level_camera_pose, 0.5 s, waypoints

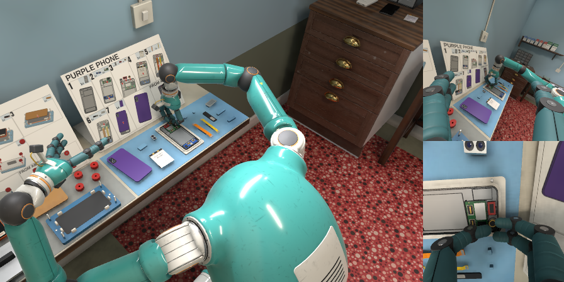R -117 954 1025, 1 100 1, -71 1 70, 3, tips 0 -12 130, 12 10 131, -12 6 130. L -315 677 640, 34 7 94, 90 -31 -30, 126, tips 0 75 145, 12 -74 147, -12 -74 147. Base. Camera 967, 3 72 70, 100 -4 0
R471739506501600501429501570003t500500500i500500500m500500500 L421669410534507594590469470126t500500500i500500500m500500500 B500500500

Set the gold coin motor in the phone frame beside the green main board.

R471739506501600501429501570008t500497500i500503500m500503500 L421669410533507594590469470126 B501500500
